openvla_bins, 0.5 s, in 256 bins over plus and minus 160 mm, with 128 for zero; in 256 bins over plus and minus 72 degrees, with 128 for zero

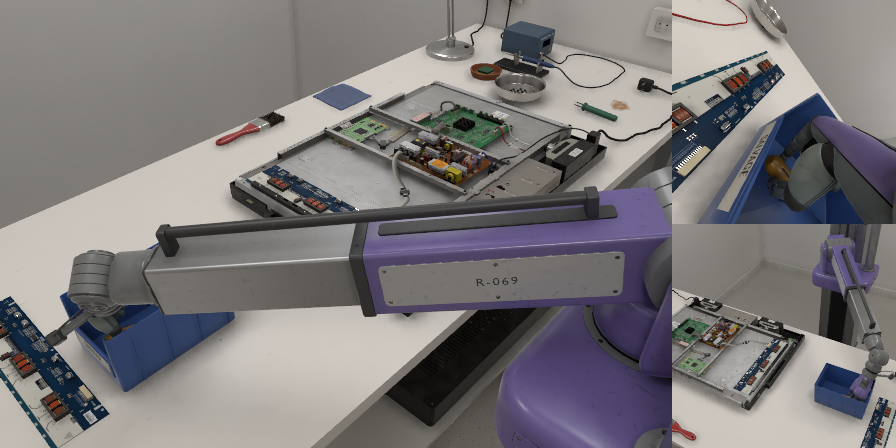R -371 186 1026, 20 72 66, -67 -39 63, 6, tips 15 26 122, 16 62 122, 7 32 74, -8 28 67, -17 30 58. Camera 1596, -2 -80 -59

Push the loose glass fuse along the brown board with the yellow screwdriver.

138 87 108 141 134 118 0 127 126 129 127 130 128 128 129 129 128 128 128 128 129 129
